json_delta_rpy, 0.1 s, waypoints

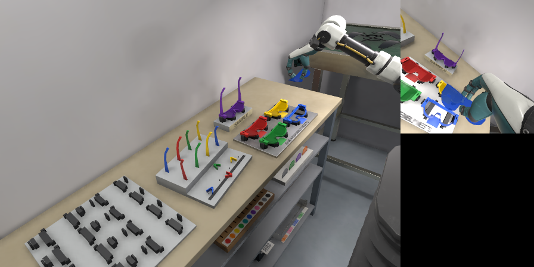R 516 -520 207, 0 0 -100, 100 -10 0, 19, tips 15 26 125, 24 60 126, 6 60 126, -10 41 58, -22 41 52. Base. Camera 182 566 697, 51 -65 -56, -82 -57 -9

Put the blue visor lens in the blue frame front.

{"arm": {"position": {"x": 0.8, "y": -1.8, "z": -49.7}, "rotation": {"roll": 0.0, "pitch": -0.1, "yaw": -0.2}, "grip": 0.05, "thumb": {"thumb_x": 1.1, "thumb_y": 9.0, "thumb_z": -2.6}, "index": {"index_x": -1.4, "index_y": -4.6, "index_z": -1.4}, "middle": {"middle_x": 0.3, "middle_y": -4.7, "middle_z": -1.7}, "ring": {"ring_x": -0.1, "ring_y": -0.5, "ring_z": 0.2}, "little": {"little_x": 0.8, "little_y": -1.4, "little_z": 1.3}}, "base": {"forward": -0.1, "left": -0.4, "turn_left": -0.1}}
